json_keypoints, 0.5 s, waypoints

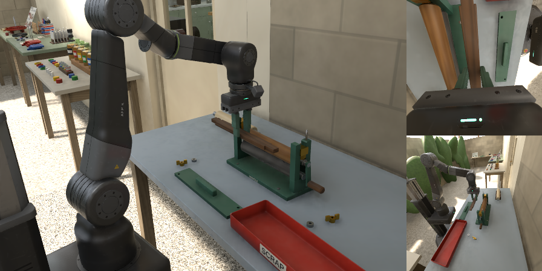R 509 -56 170, 0 0 -100, -99 16 0, 27. Base. Camera -257 -797 619, 59 71 -40, 75 -66 -6
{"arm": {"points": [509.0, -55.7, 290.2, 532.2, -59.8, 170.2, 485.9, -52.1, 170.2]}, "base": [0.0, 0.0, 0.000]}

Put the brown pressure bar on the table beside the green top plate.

{"arm": {"points": [471.3, -39.4, 181.6, 481.2, -41.2, 61.6, 461.5, -37.9, 61.5]}}
